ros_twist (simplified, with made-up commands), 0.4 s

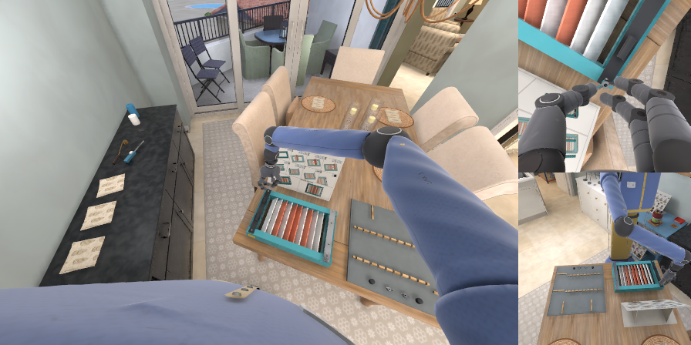R 741 194 122, -2 0 -100, -44 90 0, 15, tips 0 -24 176, 15 25 178, -15 2 174. Base. Camera 132 27 975, 61 23 -76, 35 -94 0

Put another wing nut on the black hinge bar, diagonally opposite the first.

twist: {linear: {x: 0.004, y: 0.007, z: -0.019}, angular: {x: 0.00, y: 0.00, z: 0.03}}
gripper: {position: 0.000}
thumb: {thumb_x: 0.000, thumb_y: 0.000, thumb_z: 0.000}
index: {index_x: 0.000, index_y: 0.000, index_z: 0.000}
middle: {middle_x: 0.000, middle_y: 0.000, middle_z: 0.000}
cmd_vel: {linear: {x: 0.000, y: 0.000}, angular: {z: 0.000}}
